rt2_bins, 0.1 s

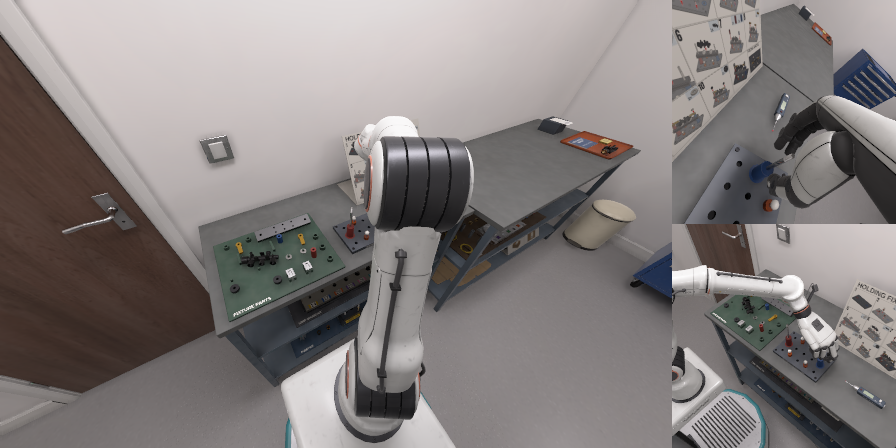R 508 -389 120, -1 1 -100, -2 -100 -1, 41, tips 21 35 176, 34 97 178, 9 97 177, -14 57 94, -30 55 85. Base. Head -28 45. Camera 13 117 658, 63 -34 -70, -47 -88 0

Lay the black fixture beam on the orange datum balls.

0 128 128 137 128 128 143 178 128 128 128 128 128 128 128 128 128 128 128 128 128 128 128 128 128 128 128 128
